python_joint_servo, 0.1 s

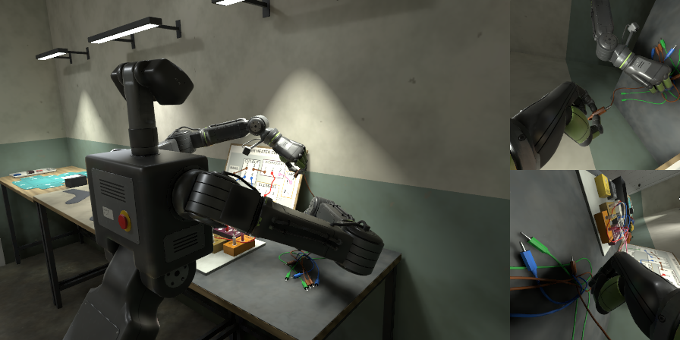R joints 58 45 -70 98 88 -48 -74, 507 -99 54, 48 12 -87, -25 97 -1, 0, tips 21 44 80, 17 47 124, 6 44 74, -10 40 67, -23 39 59. L joints 98 20 -82 82 95 -53 -48, 569 -62 298, 56 -10 -82, 17 98 0, 1, tips 18 -33 107, 19 -53 108, 7 -45 63, -10 -43 56, -22 -42 51. Torso joints 405. Base. Camera -388 -733 564, 72 66 -21, 67 -74 -4
right.servo_j([1.008, 0.782, -1.216, 1.715, 1.537, -0.837, -1.286])
right.gripper.move(0.000)
right.move_thumb(0.021, 0.044, 0.080)
right.move_index(0.017, 0.047, 0.124)
right.move_middle(0.006, 0.044, 0.074)
right.move_ring(-0.010, 0.040, 0.067)
right.move_little(-0.023, 0.039, 0.059)
left.servo_j([1.707, 0.340, -1.426, 1.431, 1.663, -0.925, -0.842])
left.gripper.move(0.001)
left.move_thumb(0.018, -0.033, 0.107)
left.move_index(0.019, -0.053, 0.108)
left.move_middle(0.007, -0.045, 0.063)
left.move_ring(-0.010, -0.043, 0.056)
left.move_little(-0.022, -0.042, 0.051)
torso.move(0.405)
base.move(0.000, 0.000, 0.000)

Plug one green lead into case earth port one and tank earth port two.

right.servo_j([0.995, 0.771, -1.222, 1.706, 1.523, -0.824, -1.288])
right.move_thumb(0.021, 0.045, 0.080)
right.move_index(0.017, 0.048, 0.125)
right.move_middle(0.006, 0.043, 0.074)
right.move_ring(-0.010, 0.040, 0.066)
right.move_little(-0.022, 0.038, 0.060)
left.gripper.move(0.000)
left.move_thumb(0.018, -0.044, 0.102)
left.move_index(0.023, -0.038, 0.095)
left.move_ring(-0.011, -0.043, 0.056)
left.move_little(-0.021, -0.042, 0.051)
